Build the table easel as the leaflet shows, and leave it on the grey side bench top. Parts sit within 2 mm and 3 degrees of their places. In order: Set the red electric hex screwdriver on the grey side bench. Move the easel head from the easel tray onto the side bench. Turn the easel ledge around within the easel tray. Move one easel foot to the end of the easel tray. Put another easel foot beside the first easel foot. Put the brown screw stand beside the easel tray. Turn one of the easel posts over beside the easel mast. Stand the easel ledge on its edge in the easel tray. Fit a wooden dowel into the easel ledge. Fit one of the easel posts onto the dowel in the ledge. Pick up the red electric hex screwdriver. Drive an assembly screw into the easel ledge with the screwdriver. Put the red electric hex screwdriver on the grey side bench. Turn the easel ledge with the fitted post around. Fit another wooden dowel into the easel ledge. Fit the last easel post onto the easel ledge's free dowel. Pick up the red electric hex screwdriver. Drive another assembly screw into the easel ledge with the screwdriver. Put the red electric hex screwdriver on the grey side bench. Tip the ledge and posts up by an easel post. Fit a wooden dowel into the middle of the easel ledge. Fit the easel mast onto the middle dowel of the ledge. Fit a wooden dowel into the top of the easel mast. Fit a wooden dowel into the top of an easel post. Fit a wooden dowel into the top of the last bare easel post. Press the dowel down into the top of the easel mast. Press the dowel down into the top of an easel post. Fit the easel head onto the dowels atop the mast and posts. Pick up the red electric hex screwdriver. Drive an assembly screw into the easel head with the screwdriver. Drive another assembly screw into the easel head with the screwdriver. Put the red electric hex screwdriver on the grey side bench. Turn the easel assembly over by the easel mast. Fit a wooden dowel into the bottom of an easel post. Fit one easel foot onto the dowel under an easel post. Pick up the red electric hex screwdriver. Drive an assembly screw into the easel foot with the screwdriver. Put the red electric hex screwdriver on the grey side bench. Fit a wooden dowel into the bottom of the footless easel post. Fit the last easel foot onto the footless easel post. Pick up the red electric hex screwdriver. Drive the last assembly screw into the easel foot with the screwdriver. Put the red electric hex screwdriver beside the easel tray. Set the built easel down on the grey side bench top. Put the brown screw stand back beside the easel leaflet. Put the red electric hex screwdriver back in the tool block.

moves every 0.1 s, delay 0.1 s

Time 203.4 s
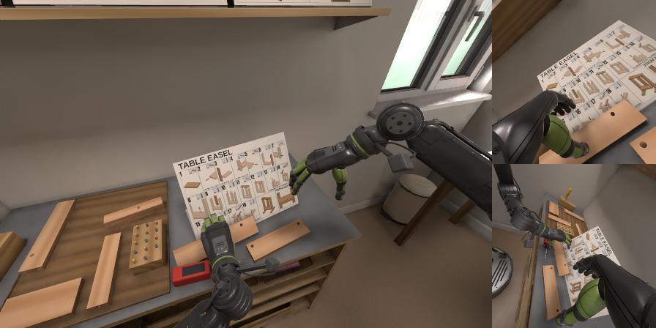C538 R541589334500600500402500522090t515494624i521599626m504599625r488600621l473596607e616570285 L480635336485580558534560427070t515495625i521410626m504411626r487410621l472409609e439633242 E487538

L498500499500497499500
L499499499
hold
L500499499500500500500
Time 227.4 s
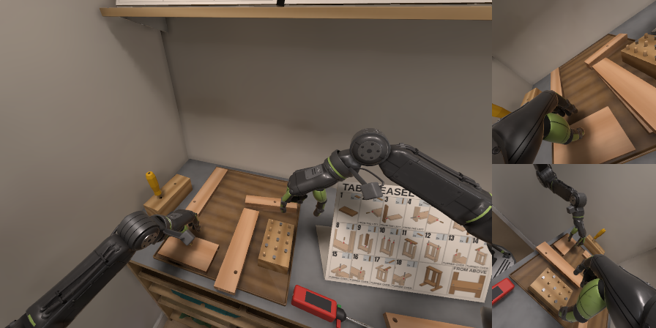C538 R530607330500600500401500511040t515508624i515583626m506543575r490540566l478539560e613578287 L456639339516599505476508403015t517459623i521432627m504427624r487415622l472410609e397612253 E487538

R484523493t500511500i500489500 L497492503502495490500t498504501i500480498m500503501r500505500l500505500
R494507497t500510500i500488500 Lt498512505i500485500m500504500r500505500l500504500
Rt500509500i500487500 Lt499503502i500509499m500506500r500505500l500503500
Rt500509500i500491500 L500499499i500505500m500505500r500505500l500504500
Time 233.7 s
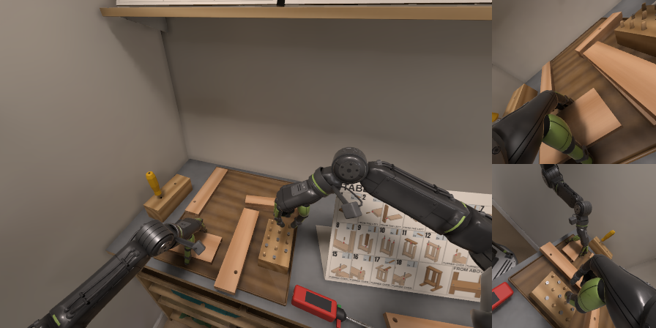C538 R526613328500600500400500509005t515532624i516561625m506543574r490540566l479539560e611581288 L457654339501600501470502405096t516512623i521397625m504393625r487394622l472396602e402615255 E487538

Lt499493501i500498499m500506500r500505500l500504502
Li500499500
Lt500493501m500506500r500505500l500504502
Lt500500501m500506501r500505500l499505503
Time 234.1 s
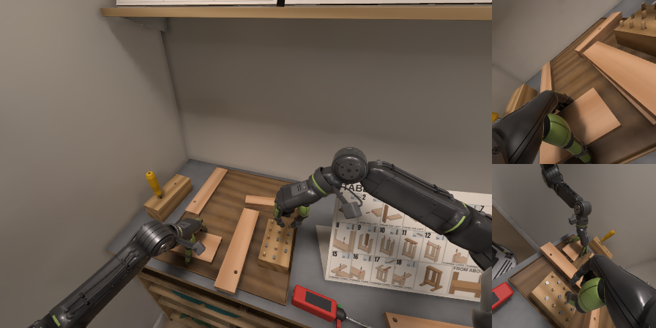C538 R526613328500600500400500509005t515532624i516561625m506543574r490540566l479539560e611581288 L457654339501600501470502405096t515507624i521395624m504398625r487399622l473403606e402615255 E487538

Lm500506501r500505500l499505502
Lt500500501i500504501m500501500r501500500l500499500
Lt500487503i500510503m500504500r500502500l500497499
Lt501472503i499517503m500507500r500504501
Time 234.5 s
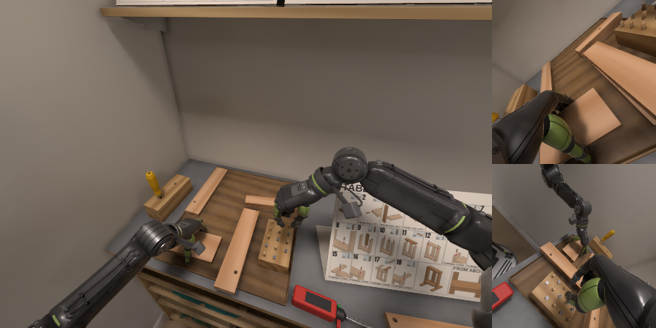C538 R526613328500600500400500509005t515532624i516561625m506543574r490540566l479539560e611581288 L457654339501600501470502405092t515506625i521399626m504400625r488401622l472404607e402615255 E487538

Lt501463502i499520503m500511501r500505501
Lr500506501
Lt501467500i500519502m501511500l500501500
hold
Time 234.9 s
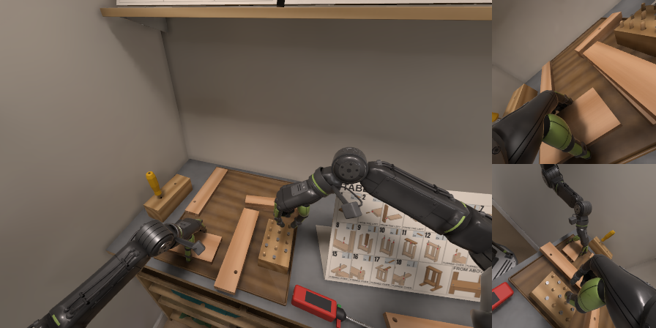C538 R526613328500600500400500509005t515532624i516561625m506543574r490540566l479539560e611581288 L457654339501600501470502405086t515502626i521401626m504402625r487402622l472404607e402615255 E487538

hold
hold
hold
hold
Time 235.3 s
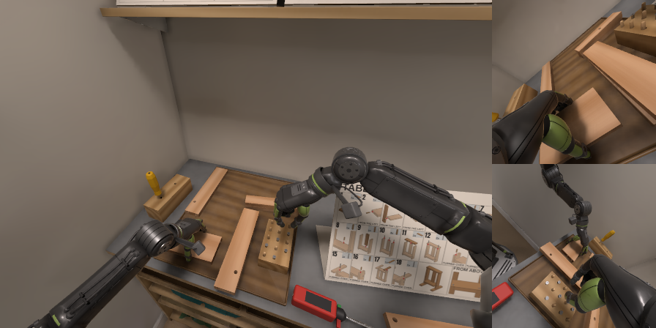C538 R526613328500600500400500509005t515532624i516561625m506543574r490540566l479539560e611581288 L457654339501600501470502405085t515502625i521402626m504402625r487402622l472404606e402615255 E487538

hold
hold
hold
hold
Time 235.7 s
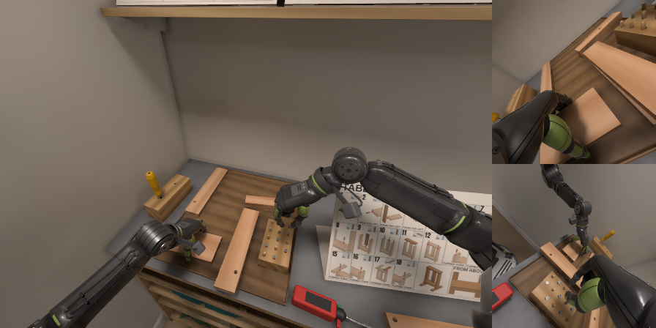C538 R526613328500600500400500509005t515532624i516561625m506543574r490540566l479539560e611581288 L457654339501600501470502405085t515502625i521402626m504402625r487402622l472404606e402615255 E487538

hold
R494507497500499500500 L500491499
R489515495500497500500 L499481499
R484523493500495500500 L499474500501500499500t499467500m500510500r501505500
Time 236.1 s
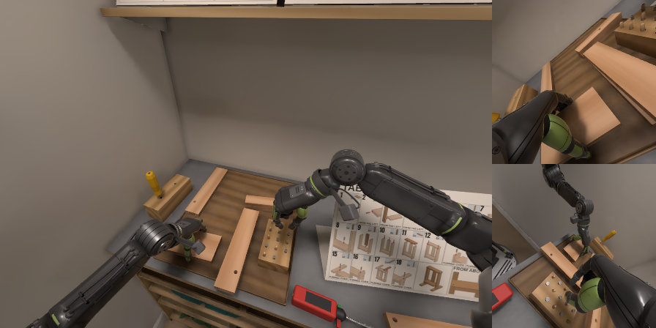C538 R524617328500600500400500506005t515532624i516561625m506543574r490540566l479539560e610583288 L457651339501600501470501405085t516502626i521402626m504402625r487402622l472404606e402614256 E487538

R480528492500495500500 L499472500501499498500
R480529491500495500500 L498474502502497493500
R483525492501496500500 L497478504503494489500
R487520494501497500500 L497483504503492486500r500506501
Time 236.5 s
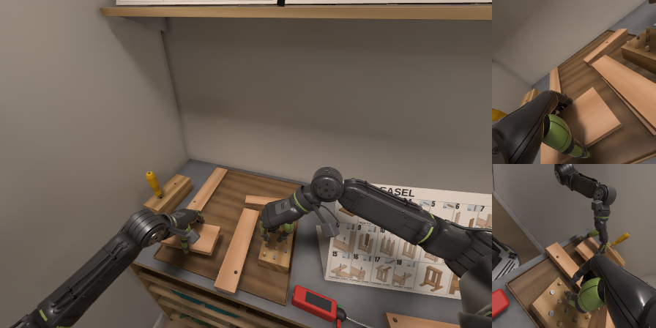C538 R516629325500600500400500499005t515532624i516561625m506543574r490540566l479539560e604591290 L457640340511599504475507403085t515502625i521402626m504402625r488402622l472404606e400612256 E487538

R490513495501497500500 L497487504503492484500
R493508497 L497489504504492484500
R496505498500499500500 L497489504504492484500
L497490504504492484500e499505488
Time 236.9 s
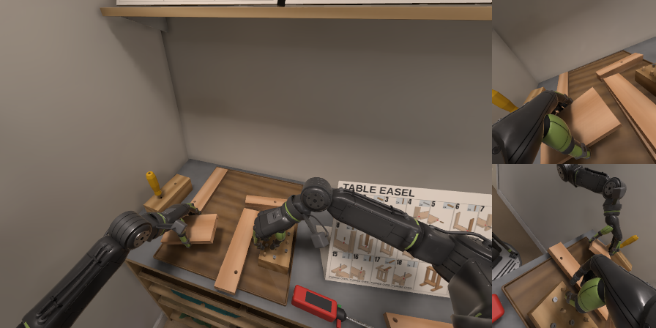C538 R513634324500600500400500496005t515532624i516561625m506543574r490540566l479539560e602594291 L457635343533594511489516402085t515502625i521402626m504402625r488402622l472404606e399615250 E487538

L497490504504491484500e500506489
L498490504504491484500
L498490504503492485500
L498490504503492485500
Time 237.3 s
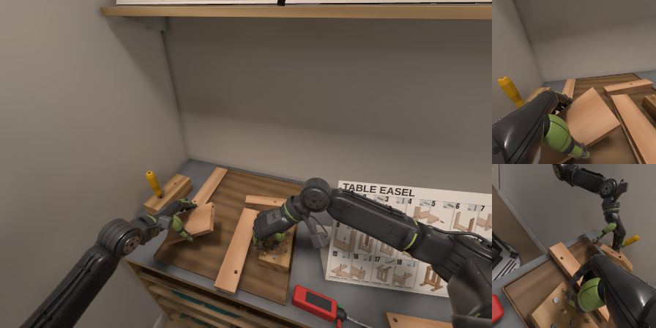C538 R513634324500600500400500496005t515532624i516561625m506543574r490540566l479539560e602594291 L457631345553582521506521402085t515502625i521402626m504402625r488402622l472404606e400618245 E487538

L498490504504492484500
L499491504504492484500
L499491504504492484500
L499491503504491484500
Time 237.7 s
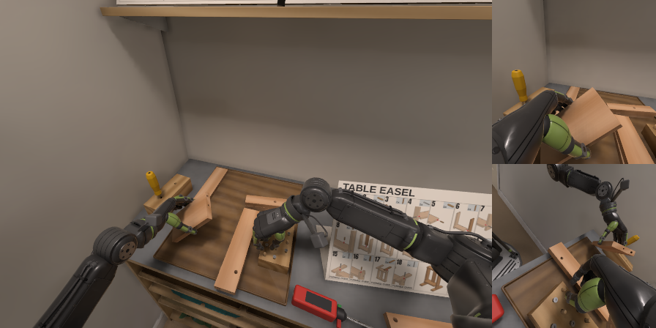C538 R513634324500600500400500496005t515532624i516561625m506543574r490540566l479539560e602593291 L457626348568566533523523405085t514502625i521402626m504402625r488402622l472404606e404623240 E487538

L499491503504491484500
L499493503504492485500
L499495503503492485500t501468501
L500496502503492484500
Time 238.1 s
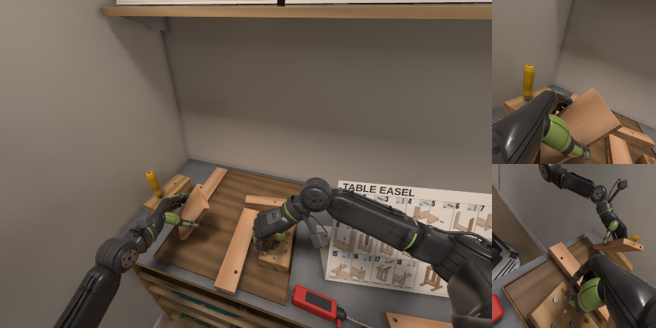C538 R513634324500600500400500496005t515532624i516561625m506543574r490540566l479539560e602593291 L457623350576546545540519411085t514502625i521402626m504402625r488402622l472404606e412628235 E487538

L500497502504492484500
L500499502504491484500
L501500501504491484500
L502501501504492485500
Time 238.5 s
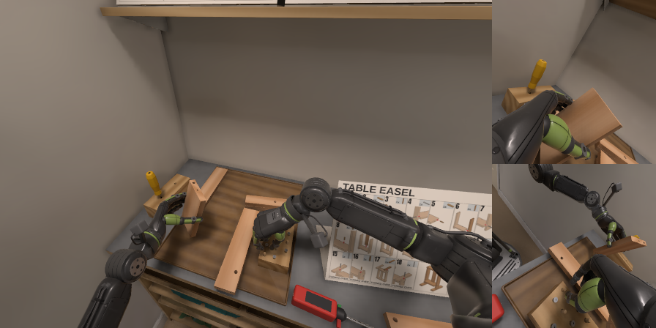C538 R513634324500600500400500496005t515532624i516561625m506543574r490540566l479539560e602594291 L457622352579524556555512418085t514503625i521402626m504402625r488402622l472404606e423633231 E487538

L501503501503492485500
L501506501503492485500
L502510500503492486500t502467501i500516503m499510501
L501513500502495490500
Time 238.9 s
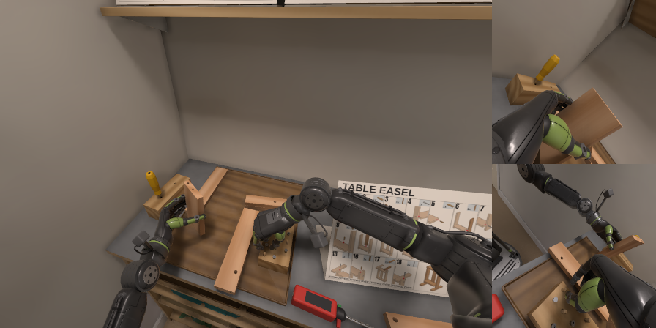C538 R513634324500600500400500496005t515532624i516561625m506543574r490540566l479539560e602594291 L457624354575504566566502425085t514502625i521402626m504402625r488402622l472404606e433635228 E487538

L500514499501498495500
L499511499i499518502
L499506499
L500502499
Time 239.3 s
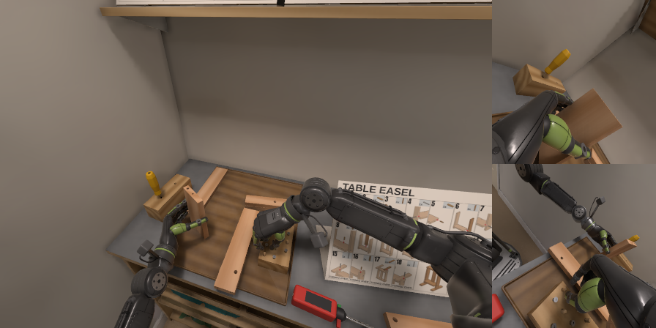C538 R513634324500600500400500496005t515532624i516561625m506543574r490540566l479539560e602594291 L458629354574500568568500426085t515502625i520402626m503402626r487402622l472404606e432635228 E487538

hold
hold
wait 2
L499499500
L500501501501500501500
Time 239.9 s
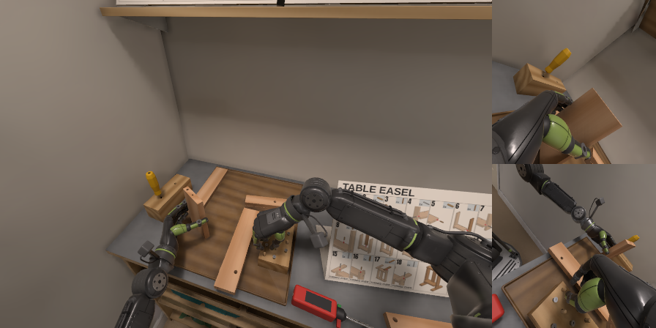C538 R513634324500600500400500496005t515532624i516561625m506543574r490540566l479539560e602594291 L458630354574500568568500426085t515502625i520402626m503402626r487402622l472404606e431635228 E487538

L501502502
L501502502501499500500
L501502501501499500500
L501503501
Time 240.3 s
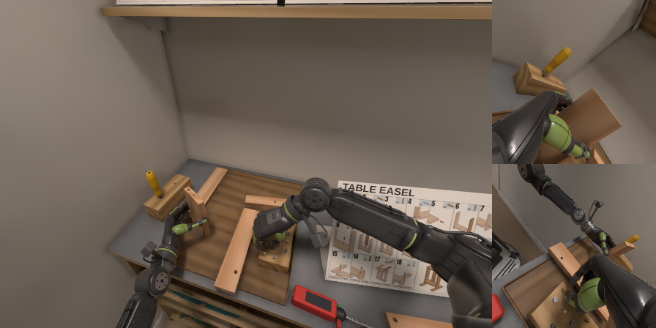C538 R513634324500600500400500496005t515532624i516561625m506543574r490540566l479539560e602594291 L458631355573500568568501427085t515502625i520402626m503402626r487403622l472404606e431635229 E487538

L500503500501500501500
L500504499
L499498499
Lt498467501m501509500
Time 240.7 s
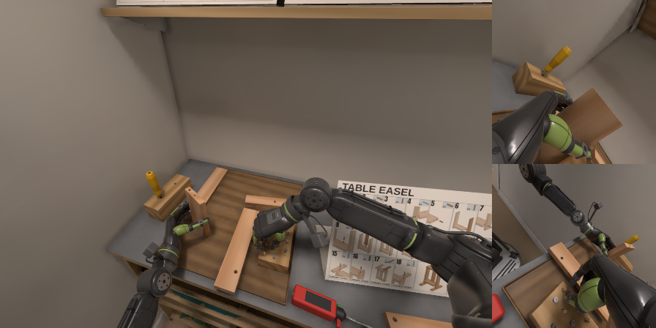C538 R513634324500600500400500496005t515532624i516561625m506543574r490540566l479539560e602594291 L458632356573500568568503427085t516503626i521402626m503403626r488403622l472404606e430634230 E487538

L500498500500500499500
hold
hold
hold
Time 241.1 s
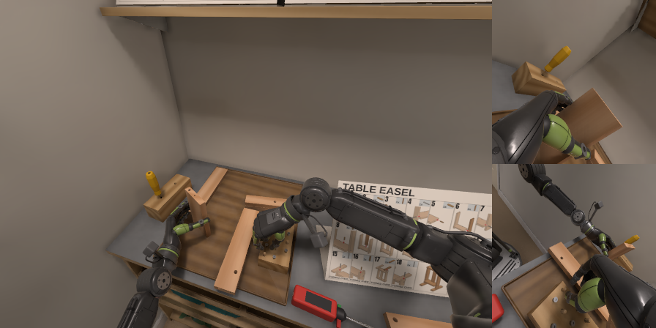C538 R513634324500600500400500496005t515532624i516561625m506543574r490540566l479539560e602594291 L458632356573500568568502427086t514503625i520402626m503402626r487403622l472404606e431634230 E487538

R502501507
R504504515
R504506520
R504506521
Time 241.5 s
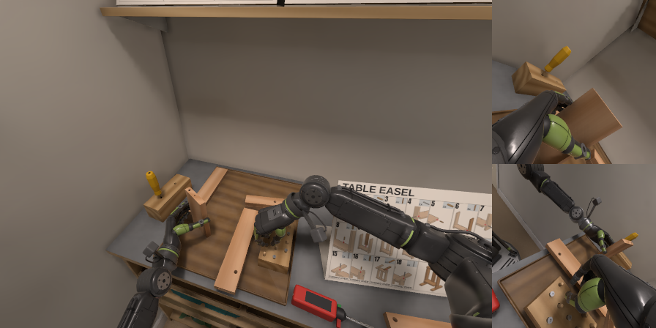C538 R514636330500600500400500496005t515532624i516561625m506543574r490540566l479539560e600594292 L458632356573500568568502427086t514503625i520402626m503402626r487403622l472404606e431634230 E487538

R505506521
R504506518
R503508511
R501510504
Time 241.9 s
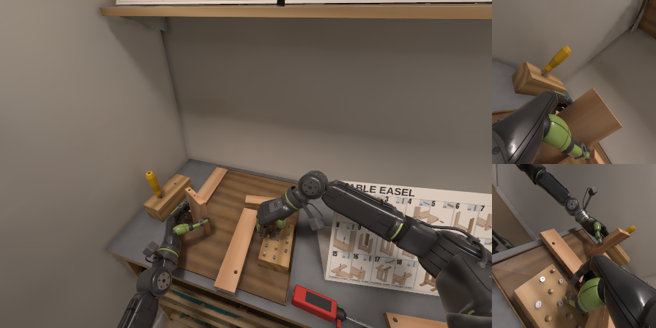C538 R516639338500600500400500496005t515532624i516561625m506543574r490540566l479539560e598595294 L458632355573500568568502427086t514503625i520402626m503402626r487403622l472404606e431634229 E487538

R500509500
R500505499 Lt502467501i501516502m500510500
R499502499
hold
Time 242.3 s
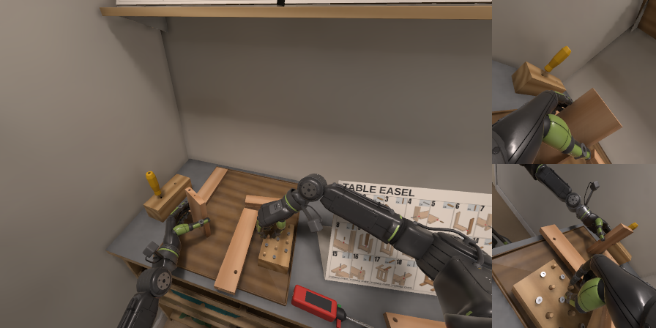C538 R516642338500600500400500496005t515532624i516561625m506543574r490540566l479539560e597596293 L458632355573500568568502427086t514503625i521402626m503403626r488403622l472404606e431634230 E487538

hold
Rt500504500i500498500
hold
Rt500504500i500497500
Rt500504500
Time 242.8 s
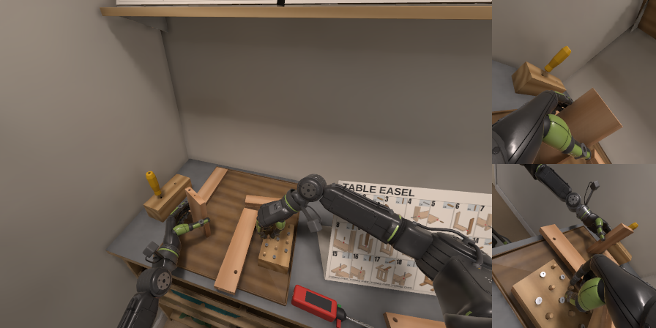C538 R516642338500600500400500496001t515535624i516559625m506543574r490540566l479539560e597596293 L458632356573500568568502427086t514503625i521402626m503403626r488403622l472404606e431634230 E487538

Rt500504500i500497500
Rt499504500i500497500
Rt499500500i500499500
Rt501504498i501496498m500500499r500500499l500500499
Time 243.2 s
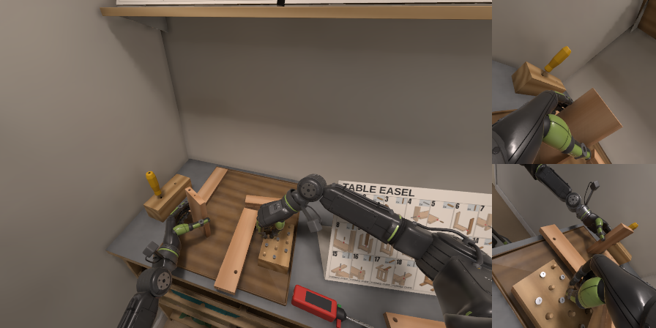C538 R516642338499600500400499496000t515538625i516558626m506543574r490540566l479539560e597596293 L458632356573500568568502427086t514503625i521402626m503403626r488403622l472404606e431634230 E487538

Rt501509497i501492497m500500497r500500497l500500497
Rt502511496i502490496l501500497
Rt501508497i501492497m500500497r500500497
Rt501504499i501496499m500500497r500500497l501501498
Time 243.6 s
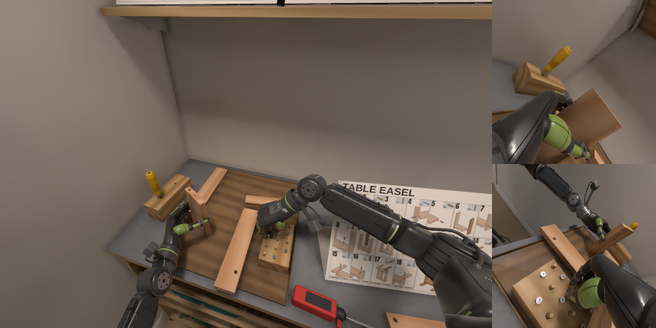C538 R516642338500600500400500496000t515539624i516557625m506544572r490540563l479539557e597596293 L458632356573500568568502427086t514503625i521402626m503403626r488403622l472404606e431634230 E487538

Rt500503499i500497499m500500497l500500498
Rm500500497r500501498l500500498
Ri500497499m500500497r500501498l500501498
Rt501504499
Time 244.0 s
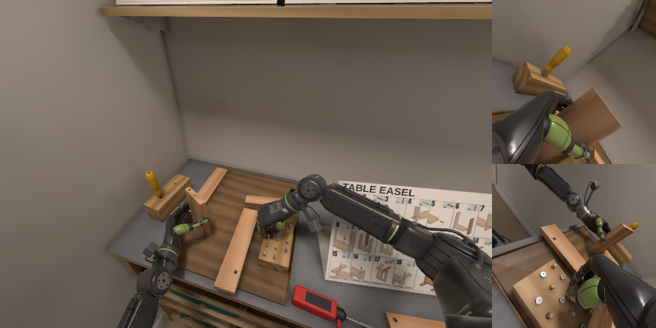C538 R516642338500600500400500496000t515538624i516557625m506544568r490541560l479540555e597596293 L458632356573500568568502427086t514503625i521402626m503403626r488403622l472404606e431634230 E487538

hold
hold
hold
hold
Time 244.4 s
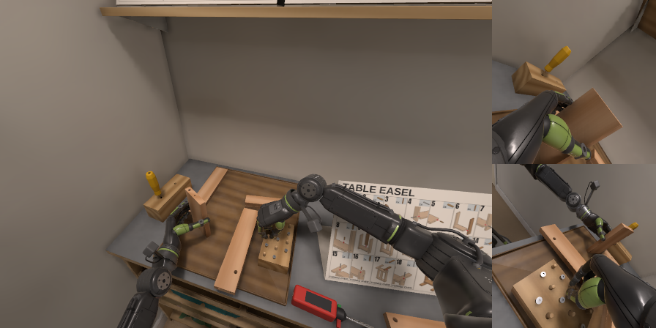C538 R516642338500600500400500496000t515538624i516557625m506544567r490541559l479541554e597596293 L458632356573500568568502427086t514503625i521402626m503403626r488403622l472404606e431634230 E487538

hold
Lt503467501i499516502
R500497499
R500490499
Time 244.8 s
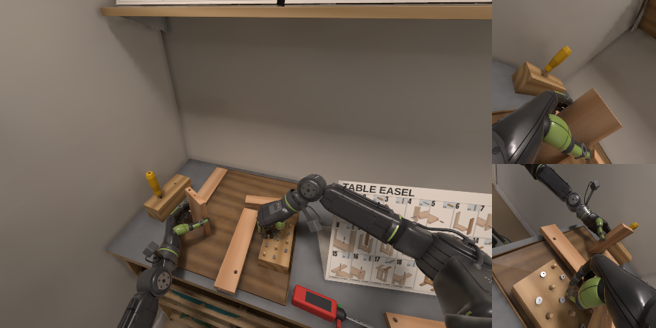C538 R516642338500600500400500496000t516538624i516557625m506544567r490541559l479541554e597596293 L458632356573500568568502427086t515503625i521402626m503403626r488403622l472404606e431634230 E487538

R499483499
R498479500
R496478501500501500500
R488479505500504500500 Lt500467501
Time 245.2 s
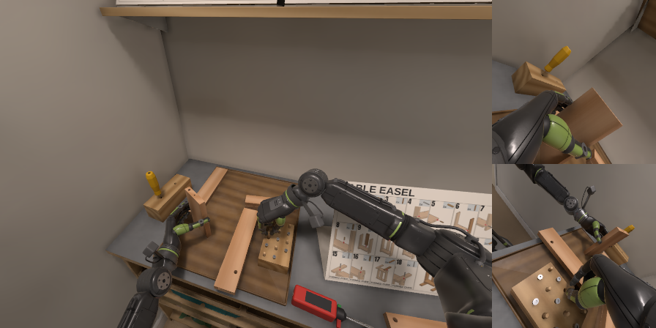C538 R516635339500600500400500496000t516538624i516557625m506544567r490541559l479541554e597594295 L458632356573500568568502427086t516503625i520402626m503403626r488403622l472404606e431634230 E487538

R479479510500507500500
R472476514500509500500 L499499499
R466472517500511500500
R463470518500512500500
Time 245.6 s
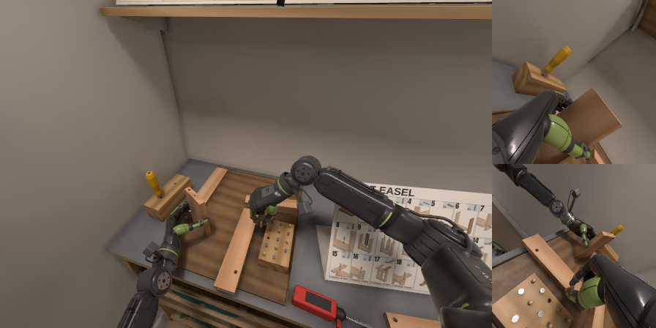C538 R506625344500600500400500508000t516538624i516557625m506544567r490541559l479541554e588592303 L458632356573500568568502427086t515503625i520402626m503403626r488403622l472404606e431634230 E487538

R462469518500512500500
R461470518500512500500
R460471518500513501500t501505498
R457474516501514501500
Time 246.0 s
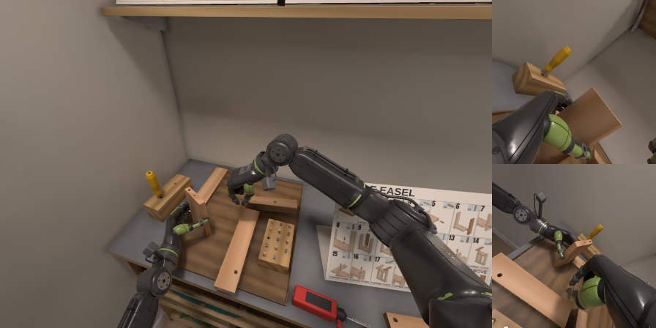C538 R490613352500600499403500526000t516538624i516557625m506544567r490541559l479541554e573588312 L458632355573500568568502427086t515503625i520402626m503403626r488403622l472404606e431634229 E487538

R455478514501514500500t501506498i501495499r499501499
R454483511501514500500t501506498i501494498m500501499l500500499
R454486509501514501500t500507498i501493498m500501498r500501498e458486509 Lt499468501i501517503m501510500r500506501
R458491507500513501500t500507498i501493497m500501497r500501498l500501498e461487506
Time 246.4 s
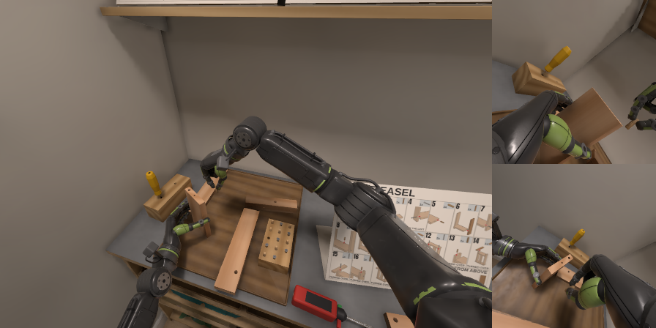C538 R470604359499600499411500546000t516542623i517554624m506544566r490542558l478541553e554581318 L459632355573500568568502427086t515503625i520402626m503403626r487403622l472404606e431634229 E487538

R465494505501511500500t500506498i501494498r500501498
R474497502501508500500t499499502i500500502m500499510r500498509l501498507
R487498500t499500502
Rt499501501i500497500
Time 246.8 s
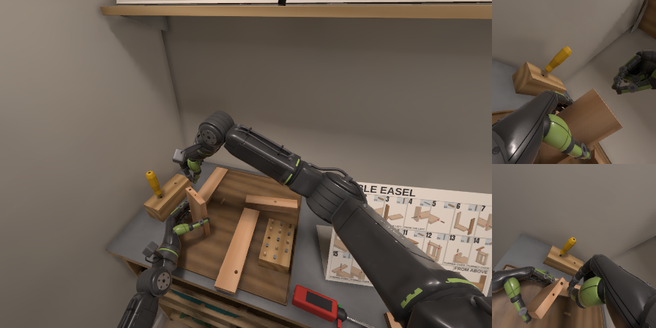C538 R456602361499600499419500558000t515541624i516555626m506544570r490540562l479540556e543578319 L459631355573500568568502427086t514503625i521401626m503403626r487403622l472404606e432635229 E487538

Rt500504499i501495499m500500502
R501499499500500500500t501508497i502490497m500500498r500500498l500500499
Rt500505498i501494498m500500497r500500497l500500497
Rm500500497r500500497 Lt501468501i499518502r500505501
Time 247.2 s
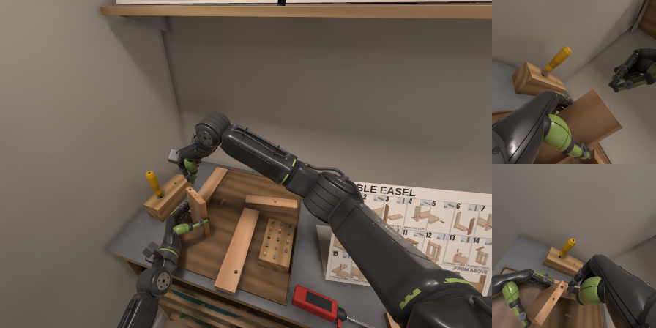C538 R456602361499600499419500558000t515542624i517552626m506544573r490540565l479539558e543578319 L459631355573500568568502427086t514503625i521401626m503403626r487403622l472404606e431635229 E487538

Rm500500497r500500497l500501498
Rm500500497r500501498l500501498
Rr500501498
hold
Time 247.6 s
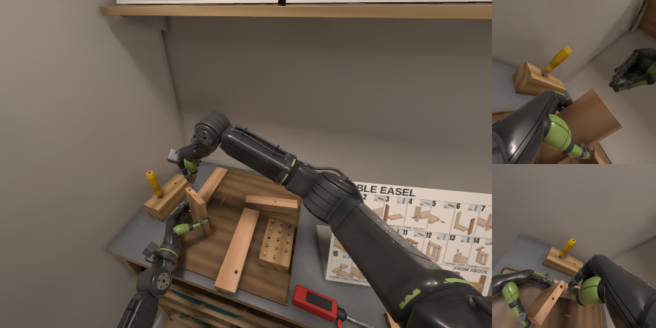C538 R456602361499600499419500558000t515541624i517553626m506544569r490541561l478540555e543578319 L459631355573500568568502427086t514503625i521402626m503403626r487402622l472404606e431635229 E487538

Ri501496499
Rt501504499
hold
Lt502468501
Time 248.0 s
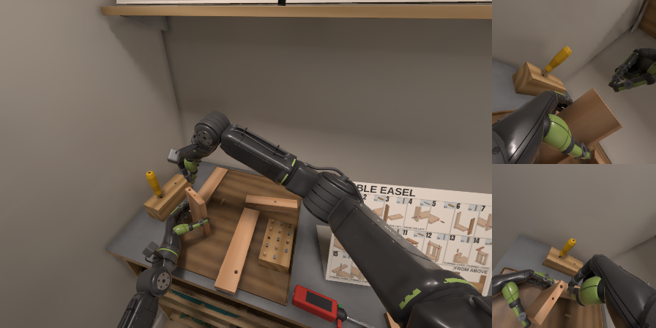C538 R456602361499600499419500558000t515541624i517553626m506544568r490541561l478540555e543578319 L459631355573500568568502427086t514503625i521402626m503403626r487402622l472404606e431635229 E487538

Rt500504498
hold
hold
hold
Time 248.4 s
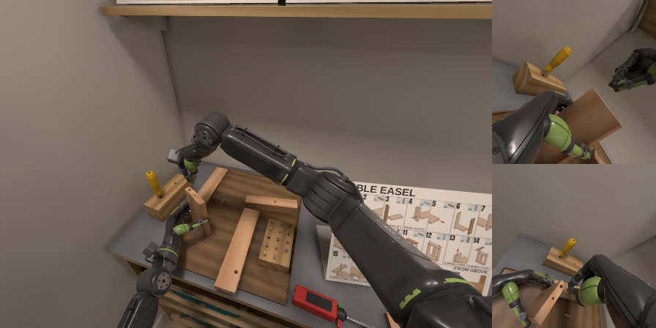C538 R456602361499600499419500558000t515541624i517553626m506544568r490541561l478540555e543578319 L459631355573500568568502427086t514503625i521402626m503403626r487403622l472404606e431635229 E487538

hold
Rt500504499
hold
Ri500497499
Rt500496501i499507502
Rt500481503i498525503m500500502r500500501
Rt499463502i498538501m500500504r500500502l500500502
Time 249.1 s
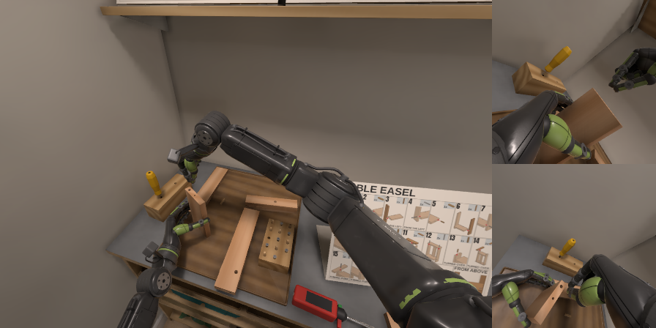C538 R456602361499600499419500558000t515539625i516557627m506544568r490541561l478540555e543578319 L459631355573500568568502427086t514503625i521402626m503403626r487403622l472404606e431635229 E487538

Rt501460500i500544496m500500505r500499504
Rt501468497i500531495m500499503r500499504
Rt500480496m500500502r500500502l500500502
Rr500500502
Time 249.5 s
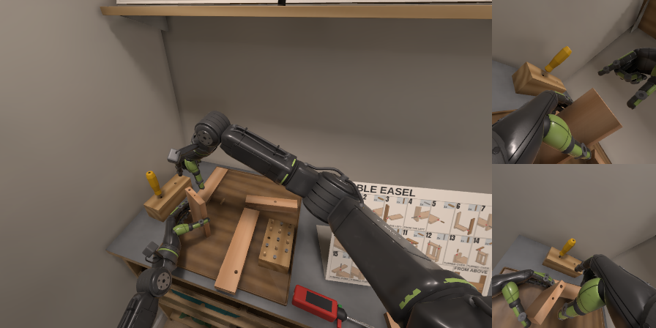C538 R456602361499600499419500558064t516494625i515604624m506543574r490540565l478540557e543578319 L459631355573500568568502427086t514503625i521402626m503403626r487403622l472404606e431635229 E487538

hold
hold
Rl501499501
hold
R501499499t500507502i500494502
